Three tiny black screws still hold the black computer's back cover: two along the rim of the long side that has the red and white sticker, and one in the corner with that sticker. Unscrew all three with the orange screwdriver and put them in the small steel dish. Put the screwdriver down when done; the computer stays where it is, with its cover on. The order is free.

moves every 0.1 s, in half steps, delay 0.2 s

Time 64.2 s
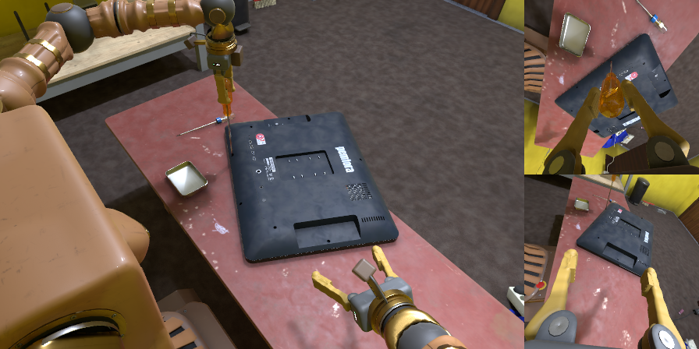C548 R535660337472547584593491537100e534571250 L477655452501600500518499598031e400603438

hold
L499498498
L501492498499508502500
L501490498499546502500
L501490498499592502500
L496494499500626500500
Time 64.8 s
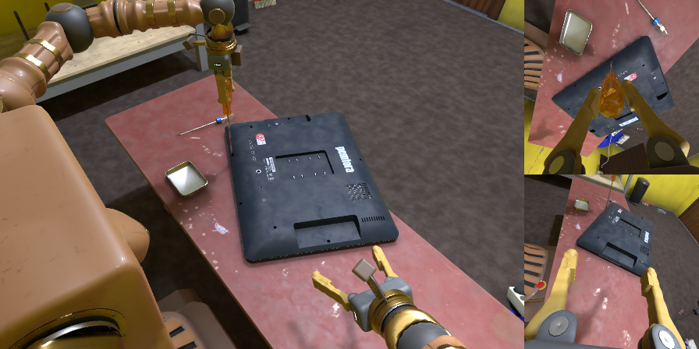C548 R535660337472547584593491537100e534571250 L477655452501600500516500599031e400602438

L496498499500640500500e521510498
L494498498501644498500
L499498498500646500500
L498498499500646500500
L500496500500646500500
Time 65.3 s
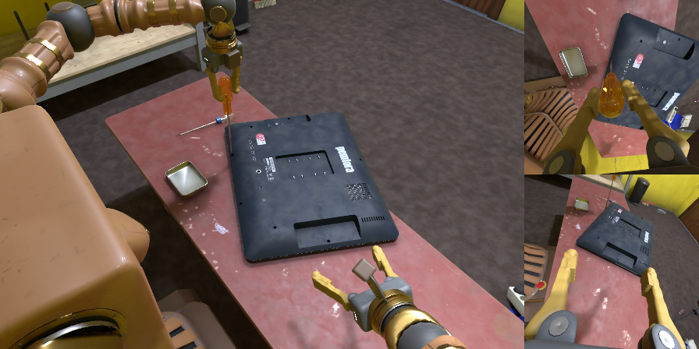C548 R535660337472547584593491537100e534571250 L477654452500600500582500558031e400602438

L500496500500646500500
L496496499501648498500e523510499
L497498497501648498500
L499498498500648500500
L498498499500646500500
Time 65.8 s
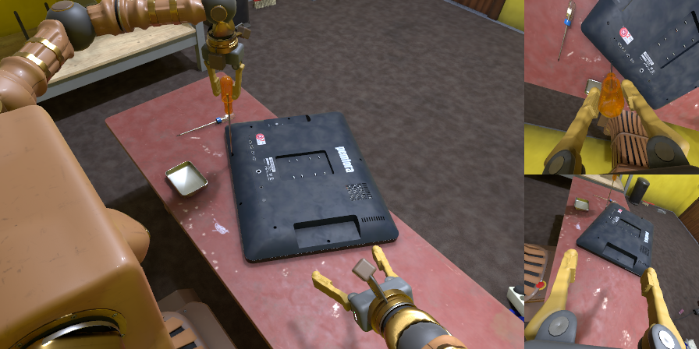C548 R535660337472547584593491537100e534570250 L478654453500600500591500459031e401601438

L499498498500646500500
L497498497500646500500
L495498496501648498500e523510499
L499498498500648500500
L499498498500648500500
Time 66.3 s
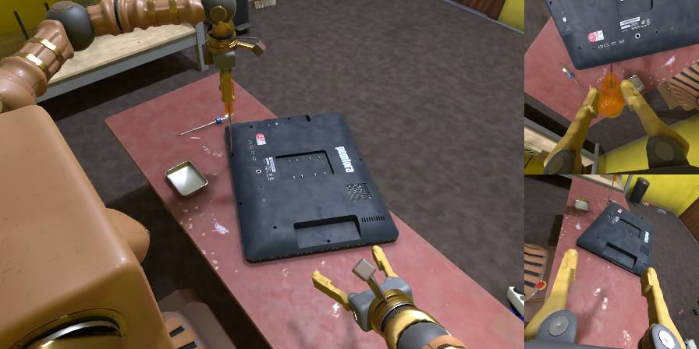C548 R535660337472547584593491537100e534571250 L477654452500600500510500400031e401601438

L498498499500646500500
L499498498500646500500
L499498498500646500500e522508496
L499498498500648500500
L499498498500648500500
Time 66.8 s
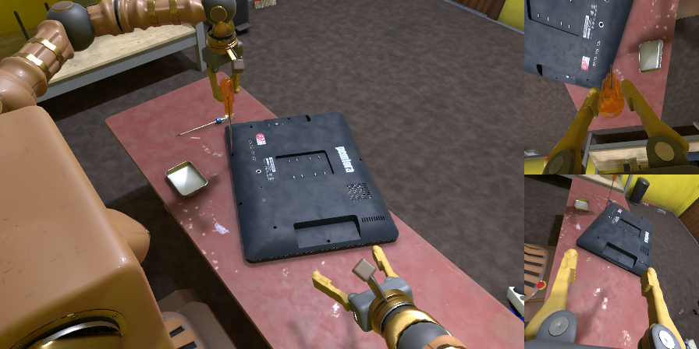C548 R535660337472547584593491537100e534571250 L477654452500600500419500442031e401601438

L499496498500648500500
L499496498500646500500
L499496498500646500500e522508496
L496498499500646500500
L496500499500640500500
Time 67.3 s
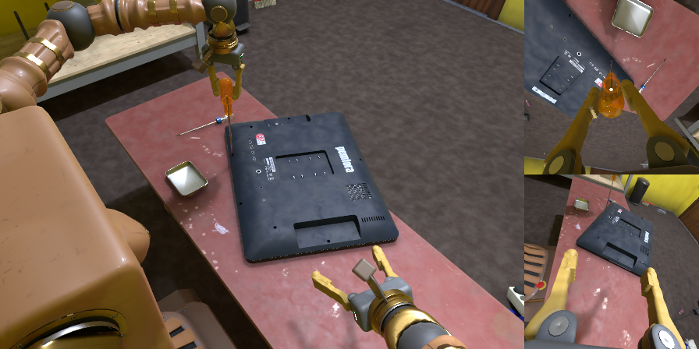C548 R535660337472547584593491537100e534571250 L478654452500600500409500541031e401601438

L496498499500600500500
L495498496501556498500
hold
hold
L499498498500502500500
